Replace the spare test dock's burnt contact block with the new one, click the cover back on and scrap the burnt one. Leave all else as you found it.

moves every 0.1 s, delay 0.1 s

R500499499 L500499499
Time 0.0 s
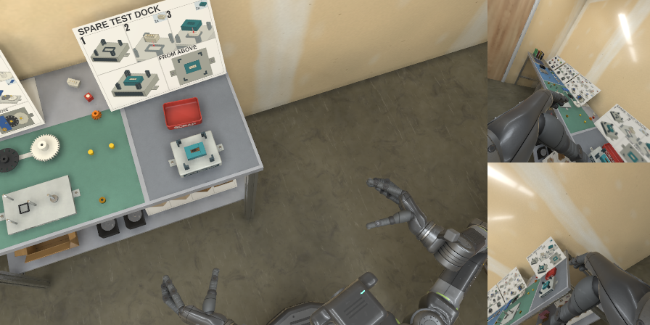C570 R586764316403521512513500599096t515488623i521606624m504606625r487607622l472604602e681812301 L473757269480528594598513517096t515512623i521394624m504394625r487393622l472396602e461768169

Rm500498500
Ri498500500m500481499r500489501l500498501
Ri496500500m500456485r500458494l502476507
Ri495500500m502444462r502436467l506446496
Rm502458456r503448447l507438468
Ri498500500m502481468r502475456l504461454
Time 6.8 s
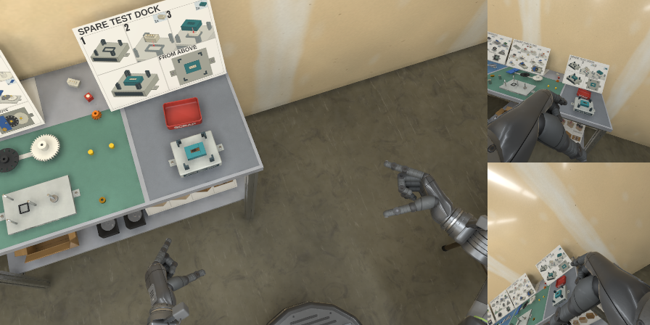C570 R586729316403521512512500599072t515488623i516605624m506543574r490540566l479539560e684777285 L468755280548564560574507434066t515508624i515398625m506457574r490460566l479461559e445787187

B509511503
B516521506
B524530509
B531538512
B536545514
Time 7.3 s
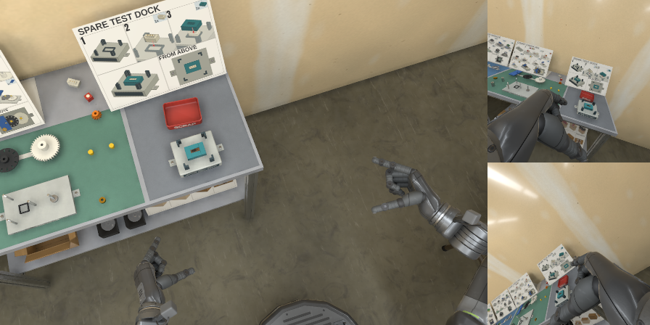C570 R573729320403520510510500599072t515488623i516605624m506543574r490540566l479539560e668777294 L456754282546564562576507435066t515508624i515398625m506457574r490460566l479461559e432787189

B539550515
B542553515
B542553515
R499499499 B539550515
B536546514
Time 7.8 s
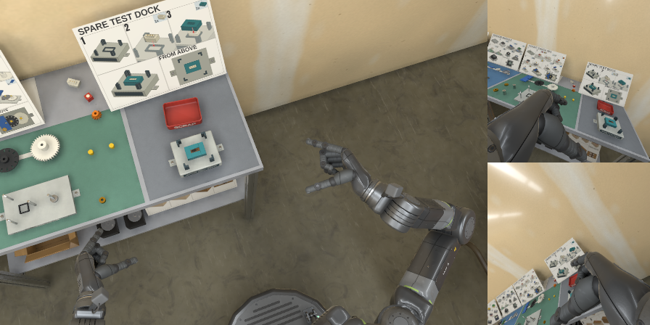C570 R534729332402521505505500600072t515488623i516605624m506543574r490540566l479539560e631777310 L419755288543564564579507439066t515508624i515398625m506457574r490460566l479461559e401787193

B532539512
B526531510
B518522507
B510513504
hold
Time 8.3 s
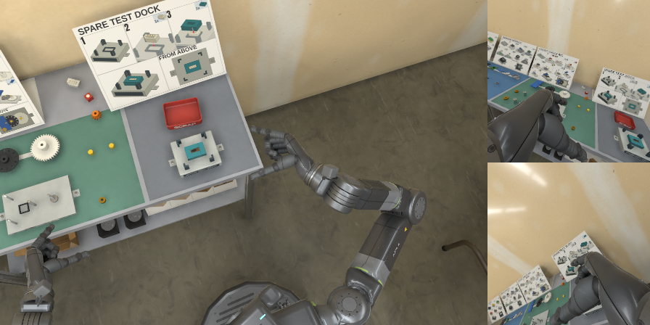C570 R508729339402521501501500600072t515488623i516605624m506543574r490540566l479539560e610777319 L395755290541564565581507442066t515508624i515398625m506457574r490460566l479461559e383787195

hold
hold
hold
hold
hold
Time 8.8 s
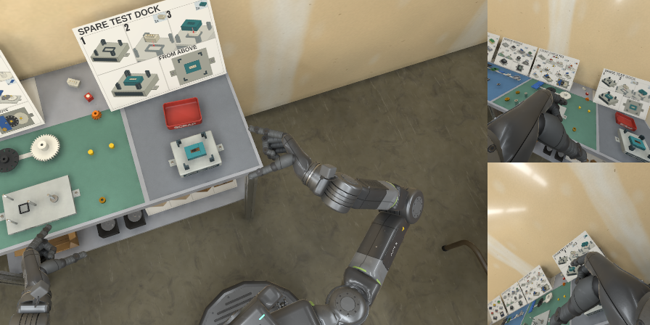C570 R509729338402521501501500600072t515488623i516605624m506543574r490540566l479539560e609777319 L395755290541564565581507442066t515508624i515398625m506457574r490460566l479461559e383787195

hold
hold
R495509505500499497500t500502501i500498501
R487521511500498492500t500507501i500493501
R477534518501496485500t500512501i500489501
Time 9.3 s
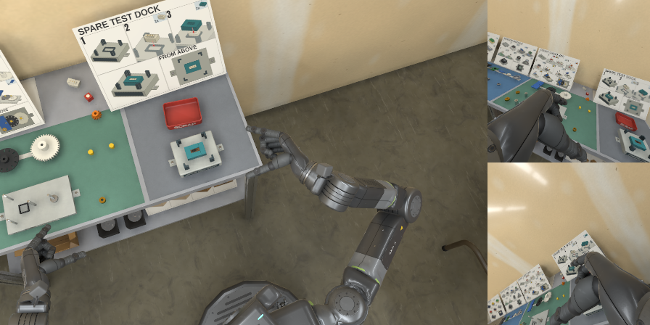C570 R506733340403525500500500600069t515489623i516602625m506543574r490540566l479539560e608778320 L395755290541564566581507442066t515508624i515398625m506457574r490460566l479461559e383787195

R472541522501495479500t500514501i499488501
R468545524502495476500i499487500
R468546523503495477500i500494500
R468548523503494480500t500503498i500496500
R469548524502494484500t500501500i501495500
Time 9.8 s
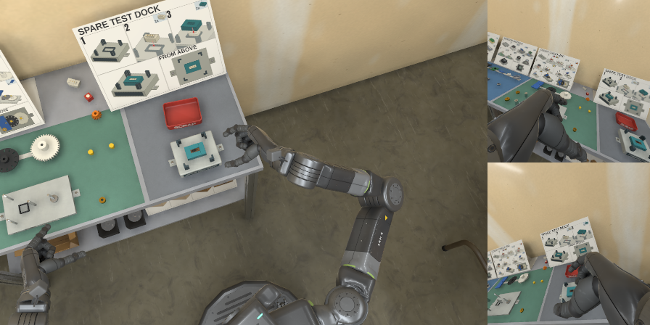C570 R491757352419559492490499599046t515504625i515587625m506543574r490540566l479539560e595778326 L395755290541564565581507442066t515508624i515398625m506457574r490460566l479461559e383787195

R469549525502493487500t500516500i501480499m500500498r500500498l500500498
R469548525502493491500t500503500i500499500m501500500r500500499l501500500
R469548525501493494500t500513499i500492499m500500499r500500499l500500499
R469549525501493495500t500495499i499510500m500500501r500500501l500500501
R471548524501493497500
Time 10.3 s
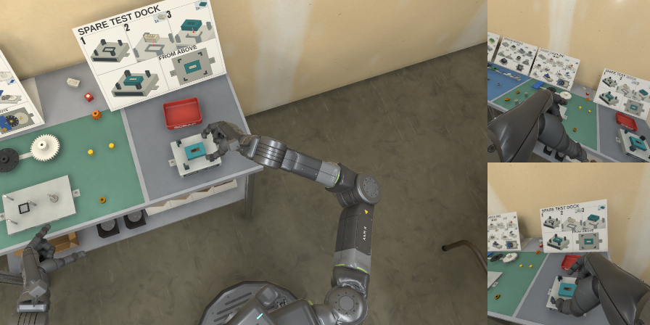C570 R475783364432572484476500597030t515516624i515577625m506543573r490540565l478539559e582786329 L395755290541564565581507442066t515508624i515398625m506457574r490460566l479461559e383787195

R474548521501493498500t500493500
R481544516500495498500i500503500
R488538510501497498500
R495529505501498499500
R499523502501499499500
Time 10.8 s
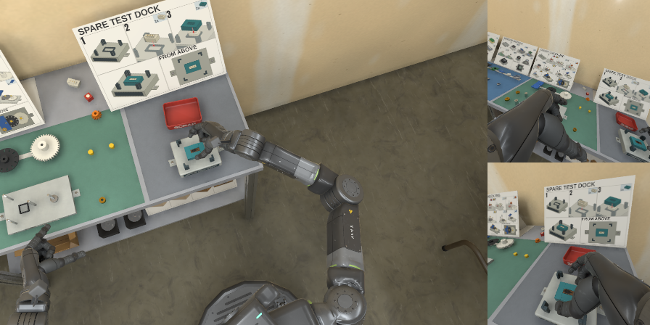C570 R466805371437575478468500595041t515508624i515585625m506543574r490540566l478539559e574793328 L395755290541564565581507442066t515508624i515398625m506457574r490460566l479461559e383787195

R501512501
hold
hold
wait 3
R502497499
hold
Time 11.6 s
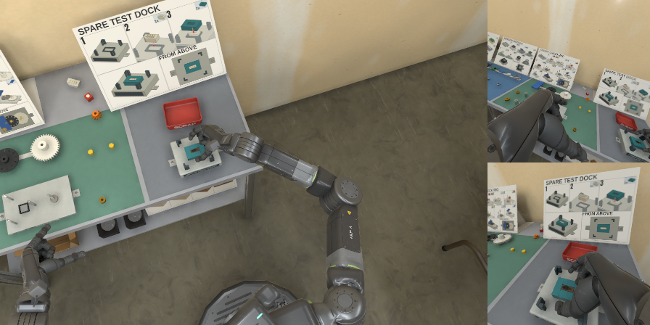C570 R466808372438575479468500595041t515508624i515585625m506543574r490540566l478539559e574794328 L395755290541564565581507442066t515508624i515398625m506457574r490460566l479461559e383787195

hold
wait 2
R503501499
R503503498
R504504497
R503504497
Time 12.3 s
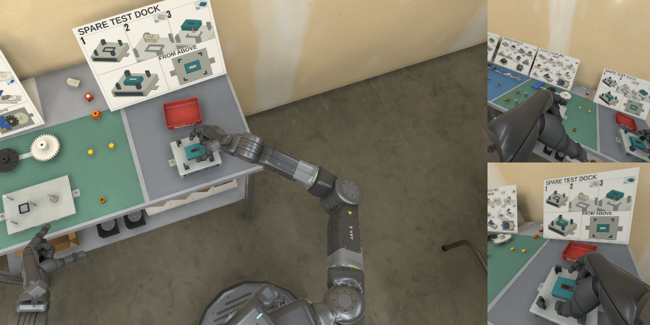C570 R466808371438575479468500595041t515508624i515585625m506543574r490540566l478539559e575795328 L395755290541564565581507442066t515508624i515398625m506457574r490460566l479461559e383787195

R503505498
R502505499
R501505500
R501505500
R501505499
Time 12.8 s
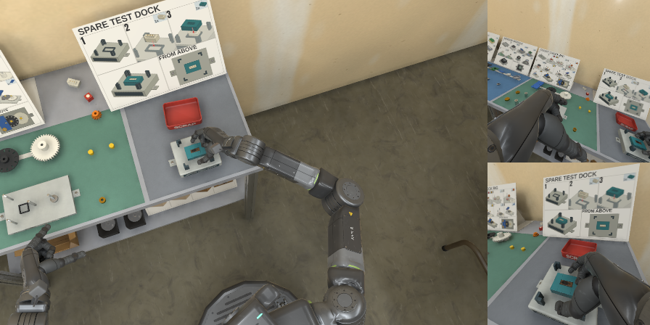C570 R467811371438575479468500595041t515508624i515585625m506543574r490540566l478539559e576796327 L395755290541564565581507442066t515508624i515398625m506457574r490460566l479461559e383787195

R501505499
R501505499
R501505500
R501505500
R501506500
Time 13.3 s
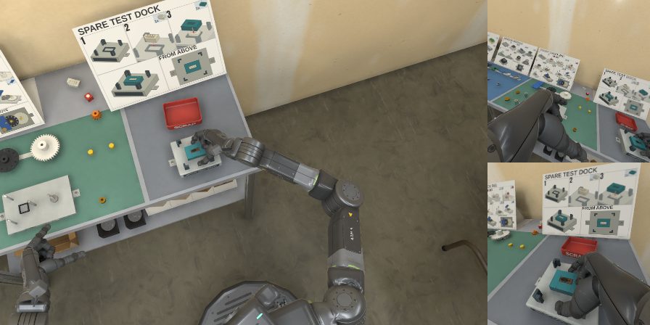C570 R467814371437575479468500595041t516508624i515585625m506543574r490540566l478539559e576797327 L395755290541564565581507442066t515508624i515398625m506457574r490460566l479461559e383787195

R501499499
R501498499t498501500
Rt497500500
Rt499500500
hold
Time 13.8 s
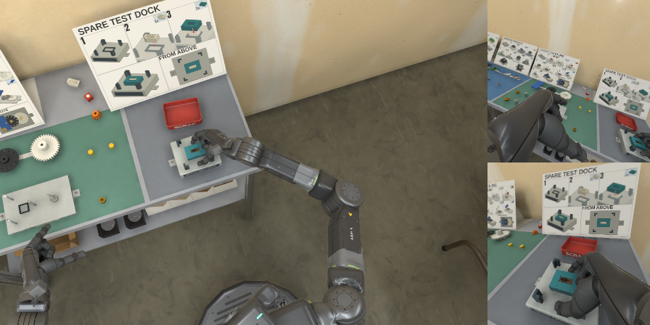C570 R467814371438575479468500595041t515508624i515585625m506543574r490540566l478539559e576797327 L395755290541564565581507442066t515508624i515398625m506457574r490460566l479461559e383787195

Rt499501500
R501499500
R500497501
R500496501t499505500i500494500
R500497501
Rt500504500
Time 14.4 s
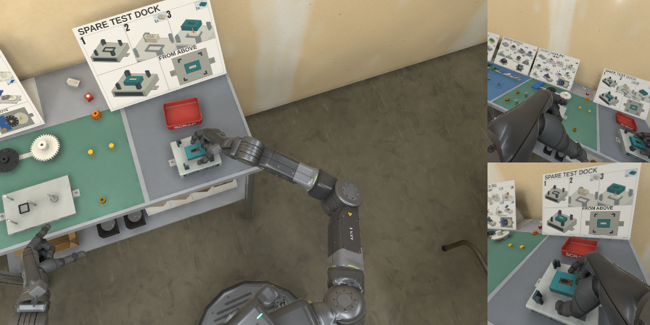C570 R467814371438575479468500595037t515511624i515582625m506543574r490540566l478539559e575797327 L395755290541564565581507442066t515508624i515398625m506457574r490460566l479461559e383787195

Rt500503500i500495500
Rt500503500i500495500
Rt500503500i500495500
Rt500504500i500501500
Rt500504500i500501500
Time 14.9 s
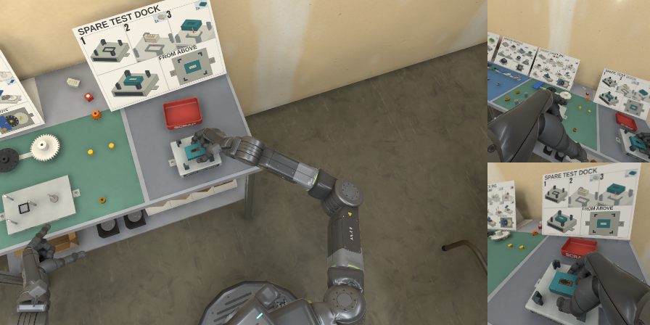C570 R466813371438575479468500595029t514516624i515577625m506543574r490540566l478539559e575797327 L395755290541564565581507442066t515508624i515398625m506457574r490460566l479461559e383787195

Rt500504500
Rt500504500
Rt500504500
Rt500504500
Rt500504500
Rt500504500
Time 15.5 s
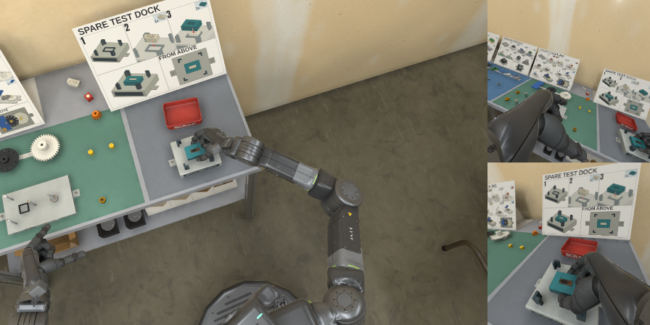C570 R466813371438575479468500595024t515522624i515578625m506543574r490540566l478539559e575797327 L395755290541564565581507442066t515508624i515398625m506457574r490460566l479461559e383787195

Rt501506499i501493499
Rt502523493i503475494m500500498r500500498l501500498
Rt504538484i505461486m500500497r500500497
Rt505543480i506457483m500500497l501500497
R501497499t505543480i505457482m500500497r500500497
R500495499i502457482m500500497r500500497l501500498
R501492500m500500497l501500498
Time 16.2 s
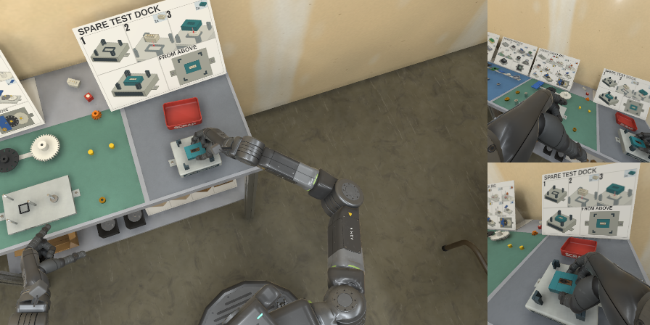C570 R467813371438575479468500595019t515526624i515576625m506544570r490540562l479539556e575797327 L395755290541564565581507442066t515508624i515398625m506457574r490460566l479461559e383787195

R501488500m500500497r500500497l500500498
R502486500
R501486499i507456482m500500497r500501497l500500498
R501489499
R501493499m500500497r500501498l500501498
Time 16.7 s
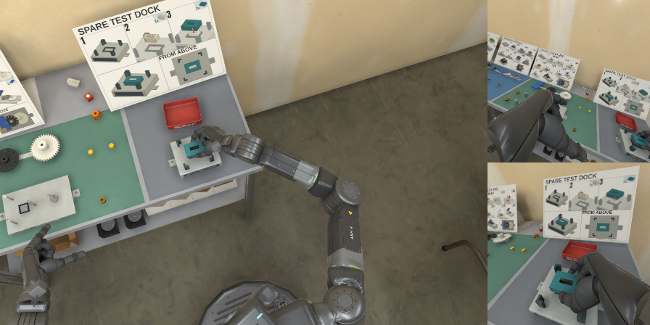C570 R466808371438575479468500595019t515526624i515576625m506544566r490540559l479539553e575794328 L395755290541564565581507442066t515508624i515398625m506457574r490460566l479461559e383787195

hold
hold
Rm500501499r500501499l500501499
hold
hold
Rr499501499l500501499
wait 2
R502490500 L509504508500501500500t500495500i500505500
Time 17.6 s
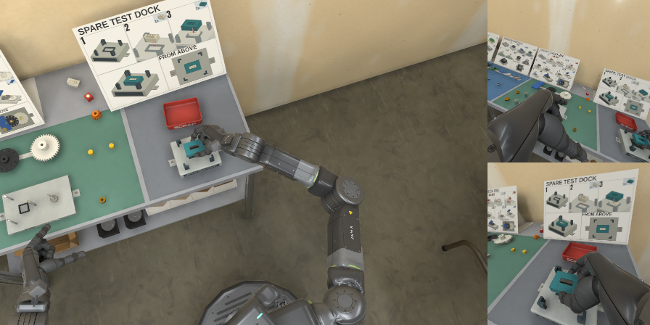C570 R466807371438575479468500595019t515526624i514576625m506545563r490542556l478542551e575794328 L395755290541564565581507442066t515508624i515398625m506457574r490460566l479461559e383787195

R504482501 L517510518499503500500t500490500i500510500
R509479503 L526516529499505501500t500489500i500512500
R516484505500499500500 L533520537499507501500t500489500i500512500e499509534
R526496509 L538524543498510501500t500489500i500513500
R536508513500499501500 L539525546498512501500t500488500i500512500
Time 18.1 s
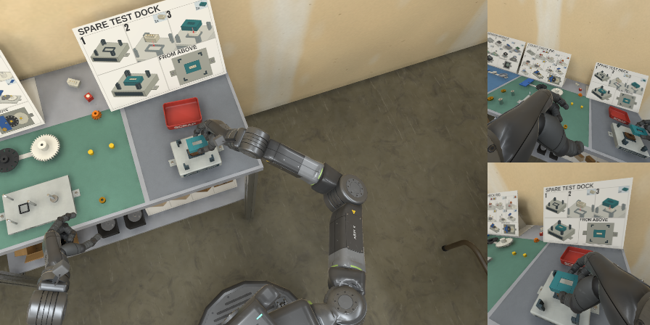C570 R472800373438575479467500594019t515526624i514576625m506545563r490542556l478542551e579790328 L408764305547565559575506434042t515493625i515416625m506457574r490460566l479461559e383790207

R546516515500499501500 L538525545498513501500t500490500i500505500
R552515515 L539525545498514501500t500497500i500504500
R550514514501499500500t504541480r500501500 L539524545497514502500t500498500
R542513513 L539524546497513502500t500502500i500501500
R529517510 L538523546497512502500t500492499i501509499m500500499r500500499l500500499
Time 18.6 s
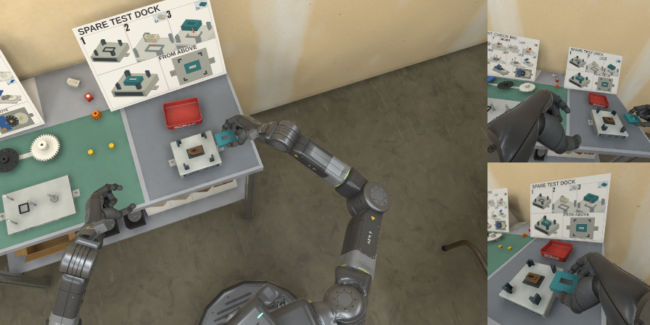C570 R495808381438575478466499594019t515526624i514576625m506545563r490543556l478542551e596793323 L428777327557570543557504418030t515485625i515423625m506457574r490460566l479461559e389797232

R517523506 L538523546498511502500t500498500i500501500m500499500l500501500
R508524502 L538521546498510502500t500493499i500506499m500500499
R503520500 L538520546498508501500t500502500i500496500m500500501l500500501
R501516499 L539518546498507501500
R500512499 L539518546499506502500
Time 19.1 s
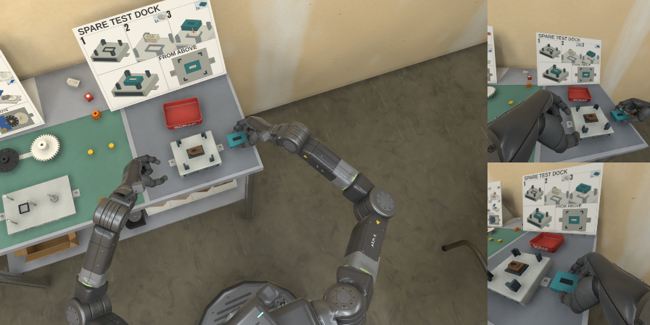C570 R500818383438575478466499594019t515527624i514577625m506545563r490543556l478542550e598796320 L446787348562573530543502410024t515481624i515426625m506457574r490460566l479461559e399800250

R500506499 L538520544499506502500
L536523541499505501500
R500500498 L528526533499504501500
L519528523499503501500
Rt503540481i507454481 L508527512
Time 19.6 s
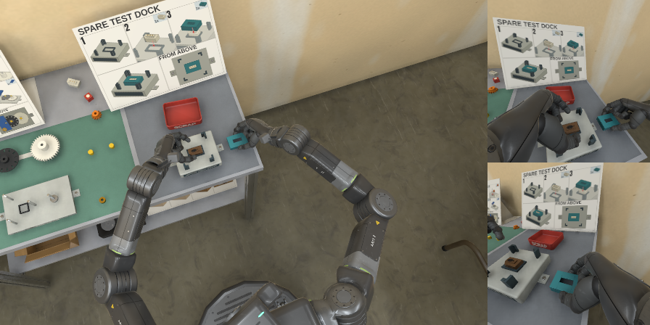C570 R500821383437575478466499594019t515527624i514577625m506545563r490543556l478542550e598797320 L464799368562575522533500406028t515483624i515424625m506457575r490460566l478461560e416800267

R499500499500500500500 L502522504
L499513500
hold
hold
hold
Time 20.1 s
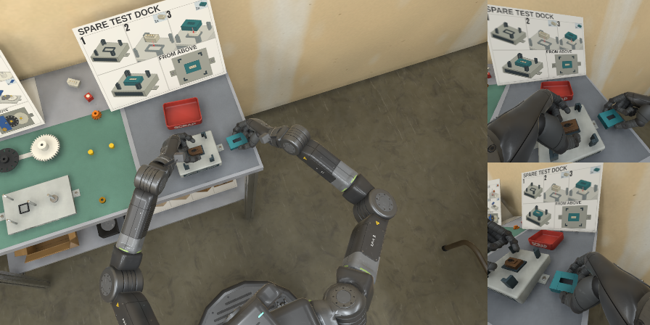C570 R500821383437575478466499594019t514527624i517577625m506545563r490543556l478542550e598797320 L465807370562575522533500406028t515483624i515424625m506457575r490460566l478461560e419803268

hold
Rt505539481
L498499498
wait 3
Rt505537484i504457484 L498503500
Rt505531488i503463488 L496508501
Rt504527491i502467491 L497512501
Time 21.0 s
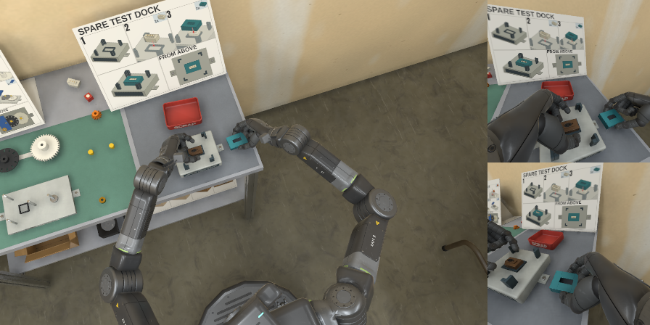C570 R500821383437575478466499594019t514527624i516577625m506545563r490543556l478542550e598797320 L464808370562575522533500406028t515483624i515424625m506457575r490460566l478461560e419804268

Rt503524492i501470492 L498512500e499503497
R499499498t503523493i496473493 L499509500
Rt503522493i501475494 L499506500
Rt503521494i502476495 L500502500
Ri502477495
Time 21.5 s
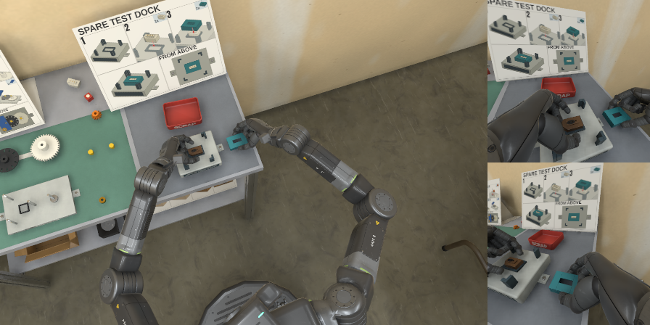C570 R500821383437575478465499594020t515525624i516576625m506545563r490543556l478542550e598797320 L464813371562575521533500406028t515483624i515424625m506457575r490460566l478461560e419805267

Rt502520494i502478495
Rt501515496i501483497 Lt500497500i500502500
Rt500505499i500494499 Lt500495500i500504500
Rt500499500i500501500 Lt500495500
Rt500499500 Lt500496500i500503500
Rt500499500i500502500 Lt500496500i500503500
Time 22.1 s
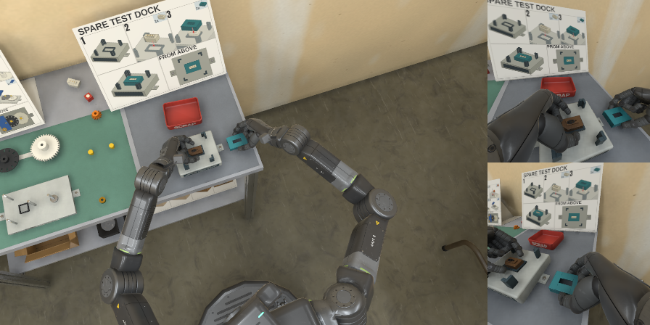C570 R500821383437575478465499594023t516523624i515577625m506545563r490543556l478542550e598797320 L464813371562575522533500406021t515478624i516427625m506457575r490460566l478461560e419805267

Rt500498500i500502500 Li500503500
Rt500493500i500506500m500500502r500499501l500499501 Lt500496500i500503500
Rt500489500i500506500m500499506r500499502l501497503 Lt499496500i499503500
Rt499491500i500503500r500498506l500499504 Li499503500
Rt499495500i500499500m500500506r500499504l501498504 Lt500496500i500503500
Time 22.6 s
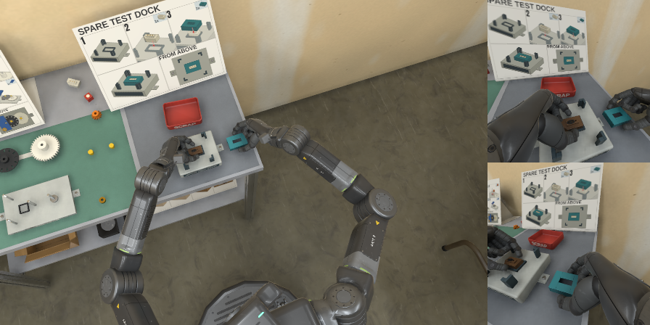C570 R500821383437575478466499594032t516517624i515583625m506544565r490542557l478541552e598797320 L464813371562575522533500406015t515474624i516430625m506457575r490460566l478461560e419805267

Ri500497500m500500506l501499505 Lt500496500i500504500
Rr500498503l501499504 Lt500501500i500504500
Rm500500503r500498503l501500504 Li500504500
Rt500501500r500499503l500500502 Li500504500
Rm500500501r500500502 Lt501492498i501505498m500500499l500500499
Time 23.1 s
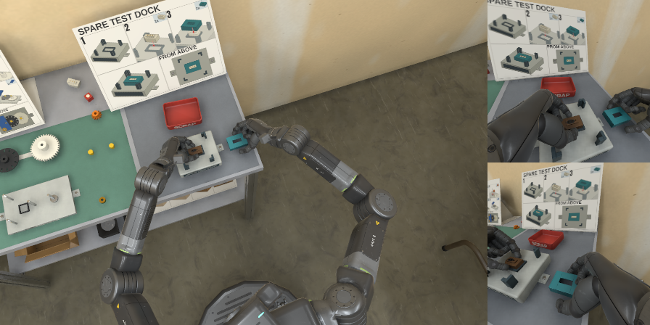C570 R500821383437575478466499594035t515512624i515581625m506544574r490539564l479539559e598797320 L464813371562575522533500406012t515473624i515435625m506457575r490460566l478461560e419805267

Lt502484496i502512496m500500497r500500497l501500497
Rr500501501 Lt502478494i502517494
Rr500501501 L500497499m500500497r500500497
L500494499i503517494m500500497r500500497l501499498
L499491499i503518494m500500497l501499498
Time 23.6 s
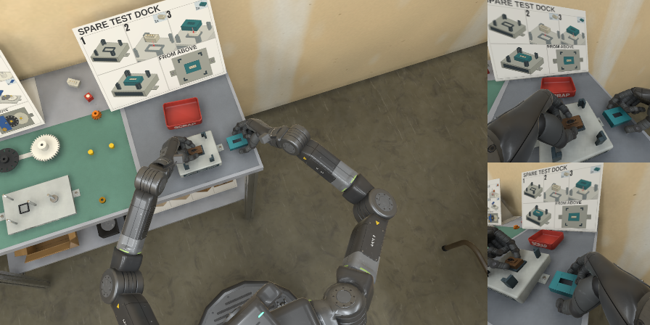C570 R500821383437575478465499594035t515513624i515581625m506544574r490540565l478539559e598797320 L464813371562575521533500406008t515470624i515436625m506456572r490460563l479461557e419805267

R500499499 L499488499m500500497r500500497l500500498
L499488499t502482494m500500497r500500497l500500498
L500488498
L500492498m500500497r500499497l500499498
hold
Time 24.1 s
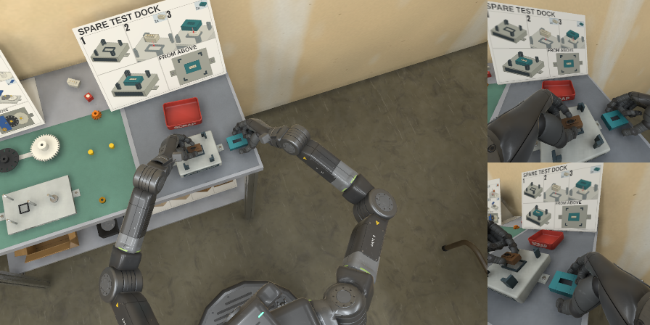C570 R500821383437575478465499594035t515513624i515581625m506544574r490540566l478539559e598797319 L464808371562575522533500406008t515470624i515436625m506456567r490460559l479460554e419803268

Lm500500497l500499498
hold
Lm500499498r500499499l500499499
hold
Rt499500500
R498498498 Lr499498499
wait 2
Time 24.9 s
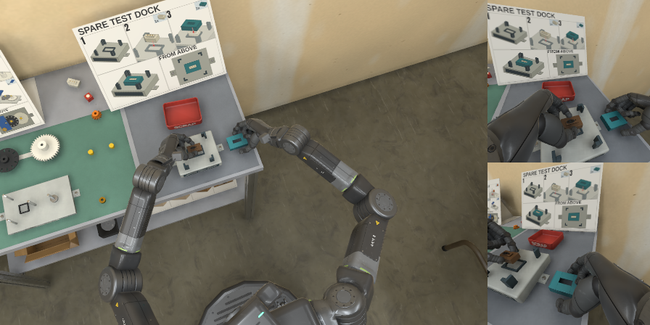C570 R500821383437575478466499594034t515513624i515581625m506544574r490540566l478539559e598797320 L464808371562575522533500406009t515470624i515436625m506455563r490458556l478458551e419802268

hold
R499490498 L491491491500499500500
R499481499 L482483483501497499500
R498470499501501500500 L470474473501494498500
R496464498500502500500t500503500i499497500 L464470466501491498500
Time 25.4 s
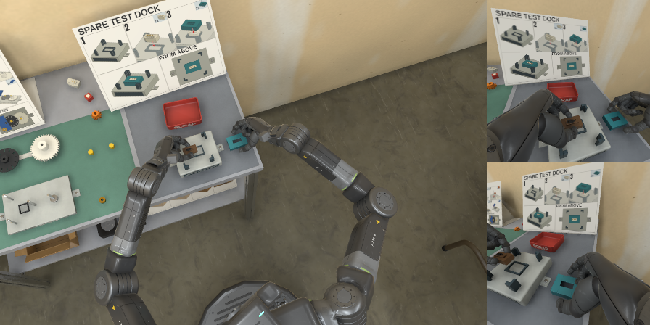C570 R500817383437575478466499594034t515513624i515581625m506544574r490540566l478539559e598796320 L459804367562575524536500407009t515470624i515436625m506455563r490457556l478458551e416802266

R492453499499504500500t500505500i499495500 L461466463502489498500
R486445500497506500500i500495500 L461465463502489498500
R480437500496507500500t500504500i500496500 L461465463501489498500e472490473
R477437499496508500500t501504500i501495500m500500499 L463468465501490498500e475488475
R476436499497509500500t500501500i500498500m500499500 L469473471501493499500
